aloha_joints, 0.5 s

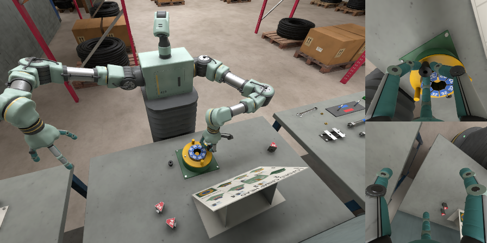R joints -14 112 21 95 -106 114 65, 385 -521 1153, 0 0 -100, 0 100 0, 142, tips 0 -82 147, 71 41 147, -71 41 147. L joints 86 35 -93 119 -129 105 50, 415 127 950, 0 0 -100, 100 -2 0, 21, tips 0 17 146, 17 -10 146, -17 -9 146. Torso joints 405. Base. Camera 860 -167 1702, -65 20 -73, 30 95 0
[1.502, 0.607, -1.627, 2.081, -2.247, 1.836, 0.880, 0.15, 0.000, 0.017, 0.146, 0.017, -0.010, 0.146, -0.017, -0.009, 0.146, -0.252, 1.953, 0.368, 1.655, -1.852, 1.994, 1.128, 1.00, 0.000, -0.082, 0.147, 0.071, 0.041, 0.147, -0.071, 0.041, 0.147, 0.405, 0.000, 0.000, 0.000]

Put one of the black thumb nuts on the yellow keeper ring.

[1.646, 0.585, -1.816, 2.077, -2.105, 1.639, -0.259, 0.04, 0.000, 0.006, 0.141, 0.004, -0.002, 0.139, -0.002, -0.003, 0.139, -0.252, 1.953, 0.369, 1.656, -1.852, 1.994, 1.129, 1.00, 0.000, -0.082, 0.147, 0.071, 0.041, 0.147, -0.071, 0.041, 0.147, 0.405, 0.000, 0.000, 0.000]
